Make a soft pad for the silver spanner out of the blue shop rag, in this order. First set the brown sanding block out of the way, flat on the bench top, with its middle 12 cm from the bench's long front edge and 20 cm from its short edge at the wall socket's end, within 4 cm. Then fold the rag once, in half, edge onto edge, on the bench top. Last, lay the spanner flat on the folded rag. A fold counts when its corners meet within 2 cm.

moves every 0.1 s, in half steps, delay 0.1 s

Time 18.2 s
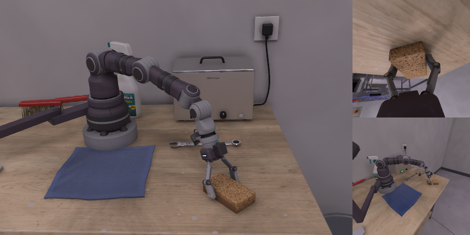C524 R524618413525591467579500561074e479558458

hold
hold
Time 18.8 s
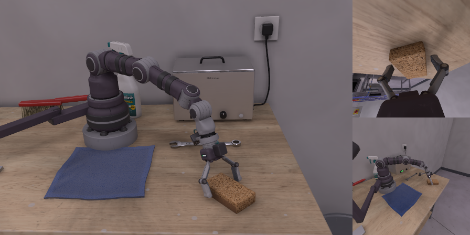C524 R523617413525591467579500561085e479556458

R454438519506514500500
R426436520510526500500
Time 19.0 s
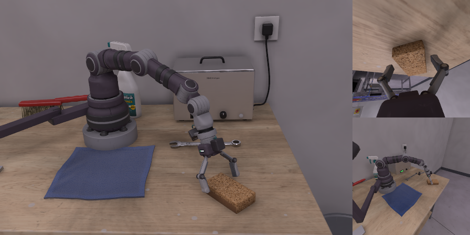C524 R521613414524592468580499559085e477549457

R402442520512536500460
R382456515516544500460
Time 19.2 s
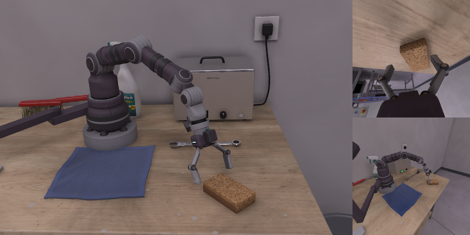C524 R514608415522592469585498553085e473541457

R370466513518550500460
R366476513518552500462
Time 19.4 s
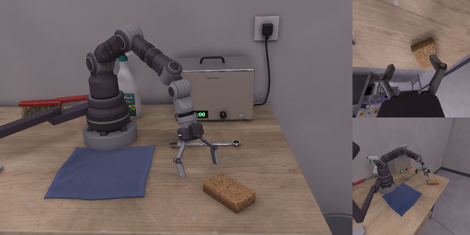C524 R505605416518594470591496542075e468534457

R362484513518554500500
R362490513518552500500
